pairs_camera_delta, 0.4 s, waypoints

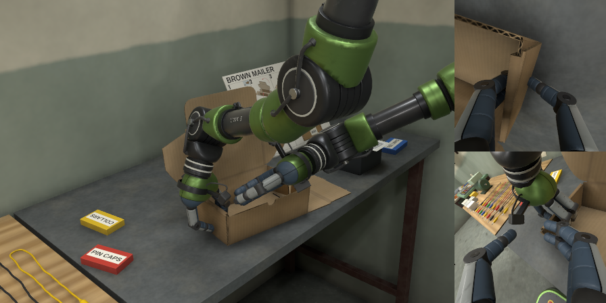R 32 93 970, -87 49 10, 11 0 99, 44, tips 0 -31 145, 12 30 146, -12 30 146. L -36 166 1058, 21 80 57, -69 53 -49, 4, tips 0 3 144, 12 -16 145, -12 -21 144. Base. Camera 575, -5 -93 -38

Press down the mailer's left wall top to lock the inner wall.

R: position x=-42 y=+8 z=+12 rotation rx=+0.0 ry=+0.5 rz=+0.5 grip=+1 thumb thumb_x=+0 thumb_y=+0 thumb_z=+0 index index_x=+0 index_y=+0 index_z=+0 middle middle_x=+0 middle_y=+0 middle_z=+0 | L: position x=+0 y=+1 z=+0 rotation rx=+0.1 ry=+0.1 rz=-0.1 grip=-4 thumb thumb_x=+0 thumb_y=-3 thumb_z=-2 index index_x=+0 index_y=+11 index_z=-5 middle middle_x=+0 middle_y=+1 middle_z=-1 | base forward=+0 left=+0 turn_left=+0.0
